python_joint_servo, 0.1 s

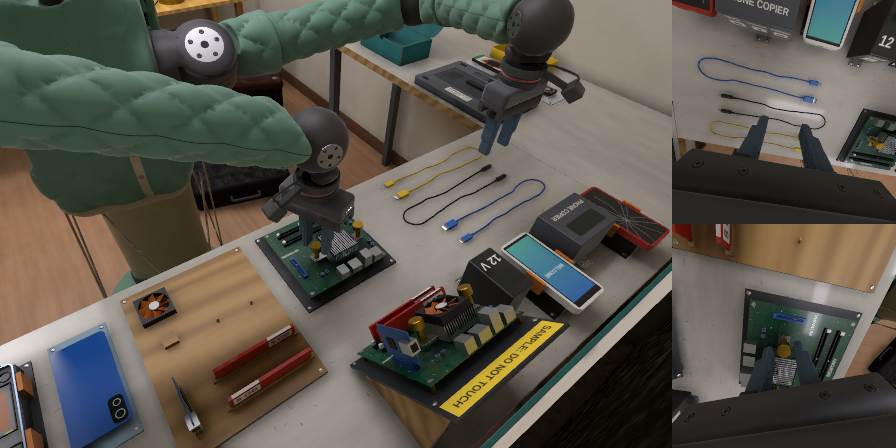R joints 120 -6 -108 99 -62 67 147, 543 329 66, 0 0 -100, -80 -60 0, 27. L joints 52 100 -36 111 101 -102 28, 519 690 170, 0 0 -100, 22 -98 0, 44. Torso joints 511. Camera 975 165 583, -64 29 -71, 39 92 3
right.servo_j([2.089, -0.113, -1.884, 1.722, -1.080, 1.164, 2.573])
right.gripper.move(0.027)
left.servo_j([0.899, 1.742, -0.629, 1.943, 1.770, -1.783, 0.495])
left.gripper.move(0.044)
torso.move(0.511)

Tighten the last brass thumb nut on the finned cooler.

right.servo_j([2.089, -0.114, -1.884, 1.720, -1.078, 1.166, 2.575])
right.gripper.move(0.033)
left.servo_j([0.899, 1.741, -0.630, 1.942, 1.770, -1.783, 0.494])
